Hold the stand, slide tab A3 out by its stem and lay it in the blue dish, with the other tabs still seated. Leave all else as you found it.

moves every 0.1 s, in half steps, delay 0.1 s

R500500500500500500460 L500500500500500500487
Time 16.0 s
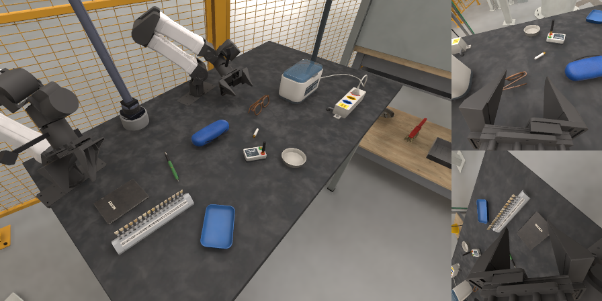C545 R413614333541582459409540490075 L517623459556542429417535456075

R502500499502504496460 L498496494504506495500
R506500498504510492460 L495490486510516490500
R512500496509518486466 L493480475519530478500
R515502493513528480500 L488474461527546469500
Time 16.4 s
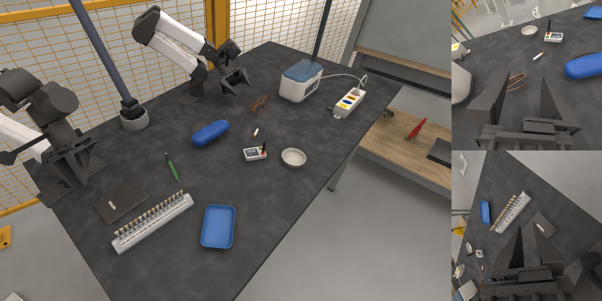C545 R414614332542581459411545498008 L516622456552543426416543467062

R519504495516534475500 L482472451529558463500
R520504493518538471500 L480474445529564458500
R522504493520540470500 L477476440524570456500
R522506493520540470500 L474478437523572457500
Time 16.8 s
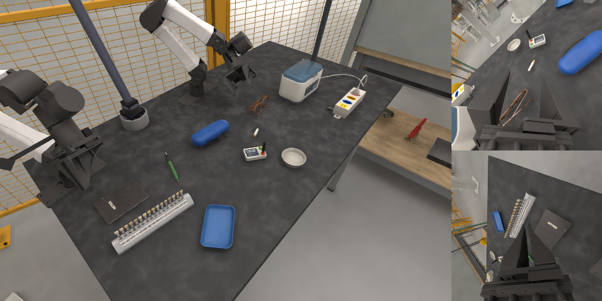C545 R418614331547577457424560524008 L512617446532547418428568511062

R520506493521540471500 L473480435520572457500
R519506495520538470500 L474482432514572456500
R519506495520538470500 L472486431512574456500
R516508495520540470500 L472490431509574456500
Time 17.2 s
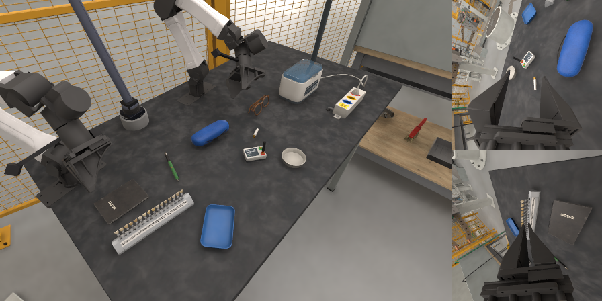C545 R422616330551573454447568551008 L508614432505551414466582547062

R516508495521540471500 L471490429505574454500
R514510495521540471500 L471494426502572453500
R514510495520538470500 L472496423499572453500
R515510496521538469500 L471498422496572452500
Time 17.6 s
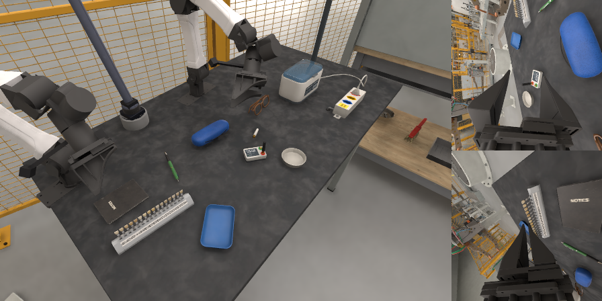C545 R425617329553569451478567571008 L502613417480555419519583552062

R515510496521538469500 L469498420492572453500
R512510496521538469500 L470502417488572451500
R512512496521538469500 L470504415485570451500
R509512496521538469500 L470510415485570451500
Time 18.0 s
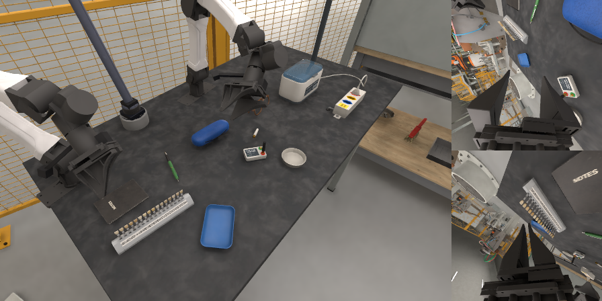C545 R428619329554566448507559581008 L497612403464558427560574529062

R509514496521536469500 L469514413484568452500
R508514497521536469500 L469518413479568453500
R509514498521536469500 L469520413476568453500
R509514498520536467500 L472526413476568453500
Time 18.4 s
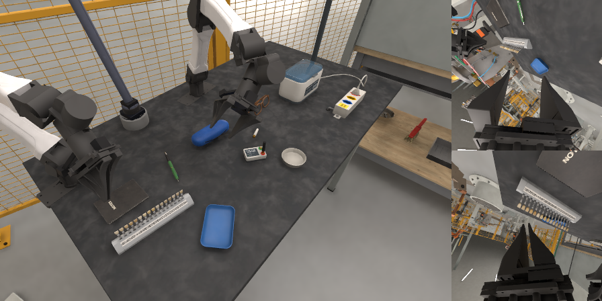C545 R430621328554561443542539582008 L490615382452563439586547480062

R508514497522536466500 L473530412474568452500
R506514498521536464500 L473532415472568453500
R504514499519534465500 L470534417473564458500
R504514499519530468500 L472538423477554467500
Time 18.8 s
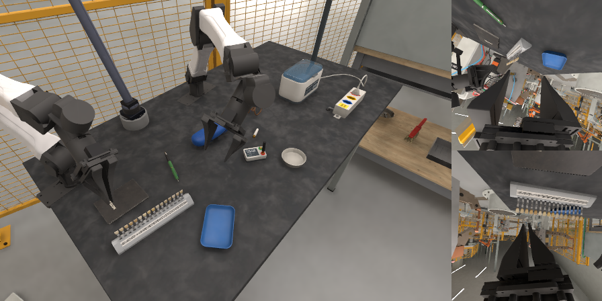C545 R431624328554557438567515572008 L485620365447567448577512437062

R503514498515524476500 L477540437486538478500
R503516498509516483500 L481538449494522489500
R502518499506508491500 L485532464499512496500
R502516499 L491524479
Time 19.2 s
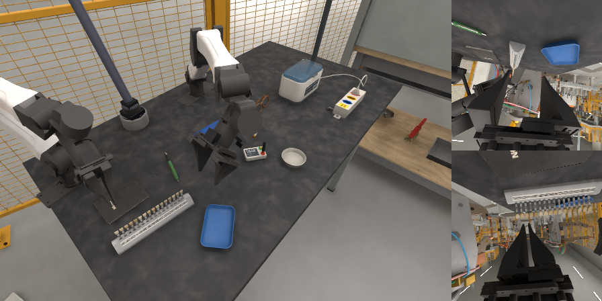C545 R432627328554555436576500565008 L481626353445569452565499424062

R502510499 L496516491
hold
L497502502
hold
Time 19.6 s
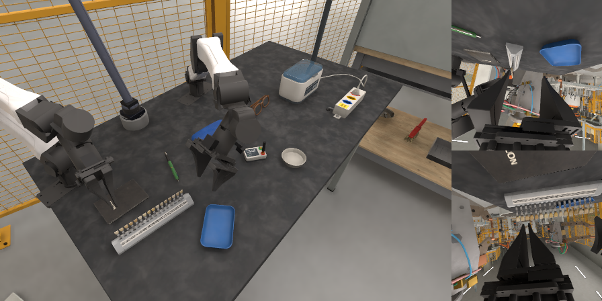C545 R432628328554555436576500564008 L481628351445568452566500425062

L498506507503506498503
R500504500 L490504510
R500510500 L476500511
R500516497500502497500 L460504513506506495500
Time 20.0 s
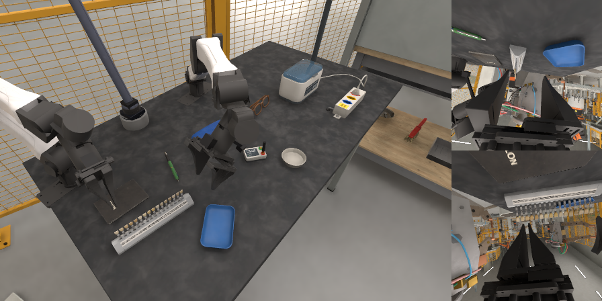C545 R432628328554555436576500565008 L479627351445569453565500424065

R500520497 L444508510507506492500
R503522498502502499500 L442522499507506492500
R502524496503502498500 L448534492507504492500
R504524495 L458548487508502494500
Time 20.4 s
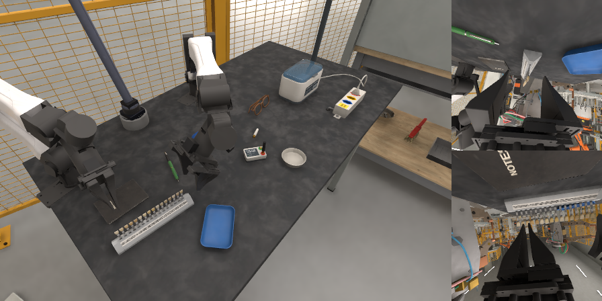C545 R432632327554554436577499564008 L469631350447573456563500422065

R504524495502502496500 L466560485508502497500
R506522495502502496500 L476568488
R505522494502504496500 L482568493506500498500
R508520491503504498500 L487556500
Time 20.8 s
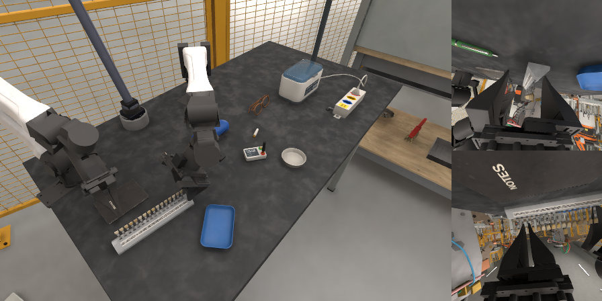C545 R433637326554554435578496562008 L464640346448573456562498422065

R512516489503502498500 L488554511
R512512486503502498500 L488558524517502502500
R510510487 L490562533521500501500
R509508488 L491566537524500499500
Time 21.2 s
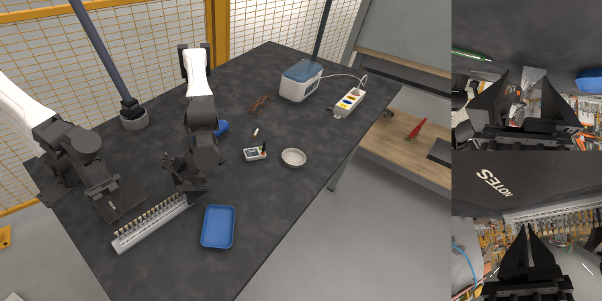C545 R435639324554554436579494561008 L464642345449573455563497422065

R508504491 L492566539524500499460
R507500492 L493566538523500500460
R505498494499500498500 L493570543526498501460
L489572548530498500460
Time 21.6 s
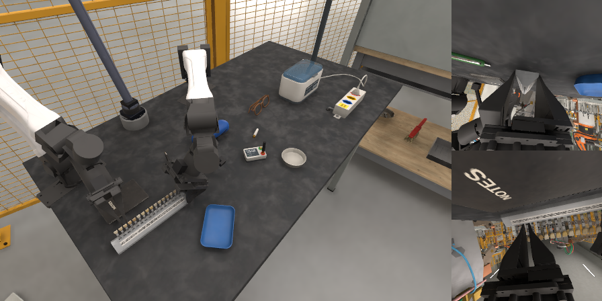C545 R436640322554555436579494561008 L465643344449574455563496422041

R503496498 L492576552531498501490
L493580553533498500490
L495584559536498498490
L497590562538498497500
L500594566539496495500
L500594566539496495500
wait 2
R502496496500498500500
R504496492498498501500
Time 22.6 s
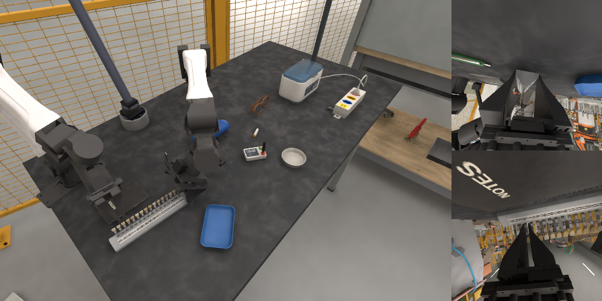C545 R437640322554554436579494561008 L465644345449574456563496422041

hold
hold
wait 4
R504496492
R508496487
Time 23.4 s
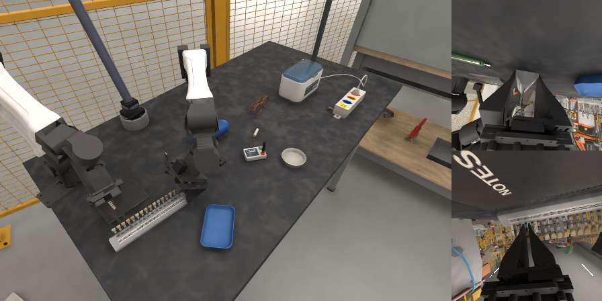C545 R437640321554554436579495562008 L465644345449574456563496422041

R509496488499500498500
hold
hold
hold
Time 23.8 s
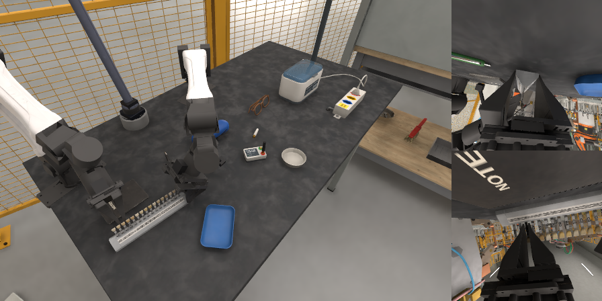C545 R438640320554554436579495562008 L465644345449574456563496422041

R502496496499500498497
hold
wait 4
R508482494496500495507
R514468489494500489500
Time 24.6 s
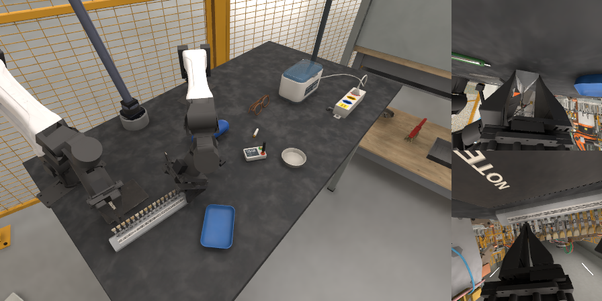C545 R438639320554554436579494562004 L465644345450574456563496422041

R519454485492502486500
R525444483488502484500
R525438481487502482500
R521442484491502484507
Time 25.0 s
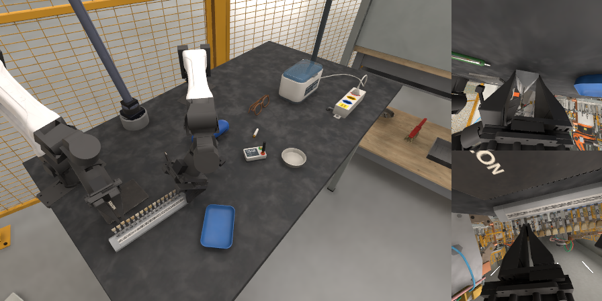C545 R439636319555551435579493561006 L465644345450574456563497423041

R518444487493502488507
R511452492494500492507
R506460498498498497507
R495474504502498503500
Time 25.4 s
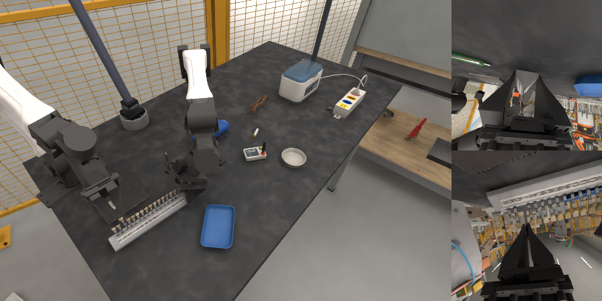C545 R440629318557549434578492562006 L465644345450574456563497423041

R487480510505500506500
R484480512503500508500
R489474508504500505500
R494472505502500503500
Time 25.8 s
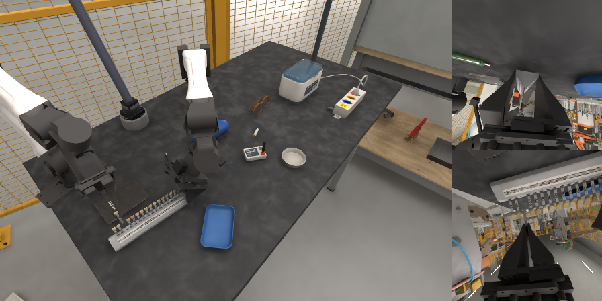C545 R437626320555553435579494561006 L465644345450574456563496422041

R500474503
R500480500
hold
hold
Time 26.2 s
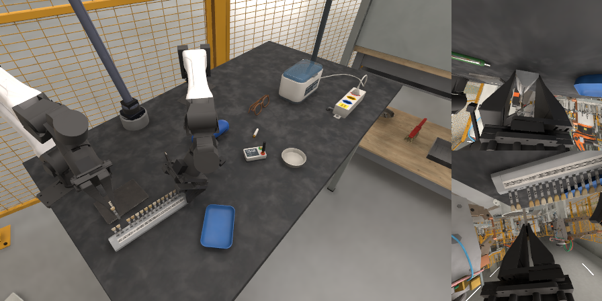C545 R437622320554554436579495562006 L465644345450574456563496422041

hold
R501492502503502498490 L499574548530498497500
R503488500508502497500 L499552531519498498500
R507482502513504498500 L498536517512500499500
R511482502519506495500 L496522505504500499517
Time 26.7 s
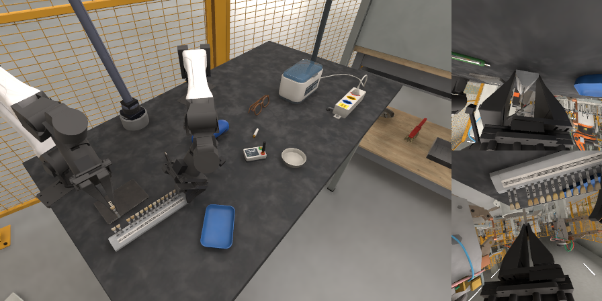C545 R437621321554556437579492561005 L465643344450574455563496423041

R521482501526506495500 L494518502503500500500
R531484501532508493500
R550486502540506493500 L497516502
R564490504544506492500 L499510506
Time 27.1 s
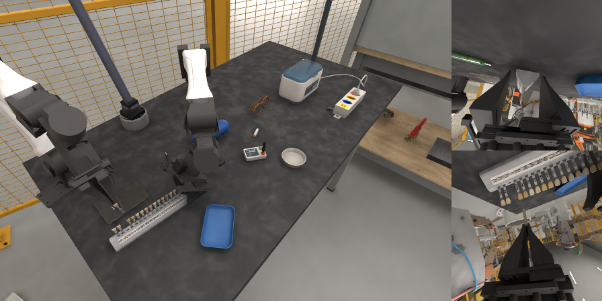C545 R442617321554565446581478554005 L465643344449573455563496423058

R578498503545506493500 L511488517
R588504506546506495500 L520462533503502498517
R596512505549506495500 L531428554502502499500
R599518505550504497500 L541404567
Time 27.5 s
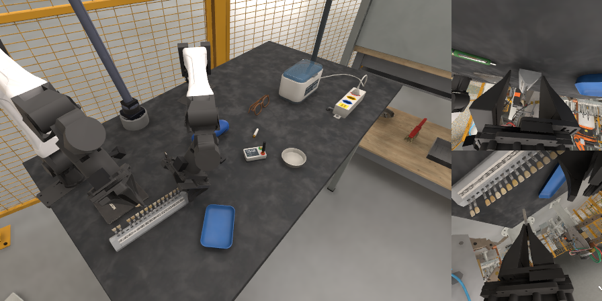C545 R458617322556576466581459541005 L467639349450575457563497422075

R603526507553506500500 L541396584
R602534508552508503500 L533408596
R600542509554510504500 L521432600
R593550510556512508500 L511456590
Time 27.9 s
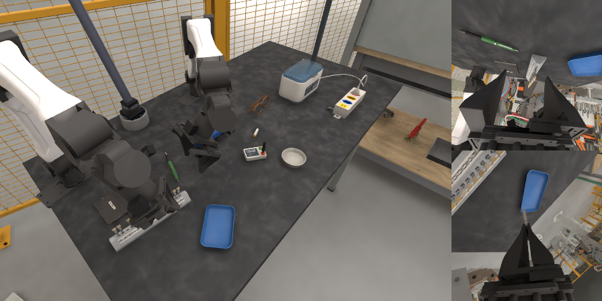C545 R478622322556582491582447521005 L475620365450574456563496422075

R580554509557516509500 L504476565
R562556508553516510500 L502488539
R541552511535510506500 L502494519
R526544508515502503500
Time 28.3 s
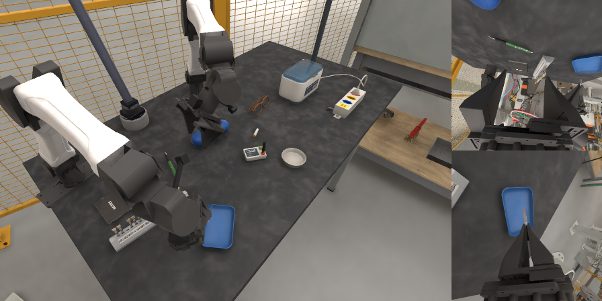C545 R493632324552584515585448493005 L476616377450575457563497422075

R510530500
R506520498
hold
hold
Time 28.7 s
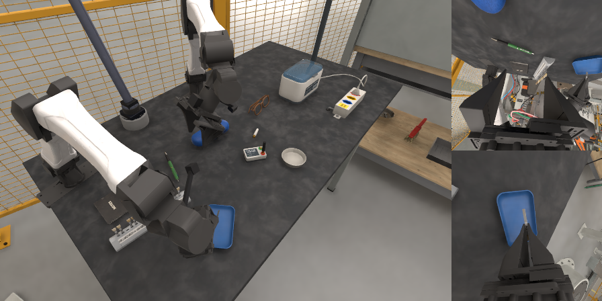C545 R495637324552584518586449491005 L476616377450575457563497422075

hold
R502516503
R504528505
R502538506
R501538504
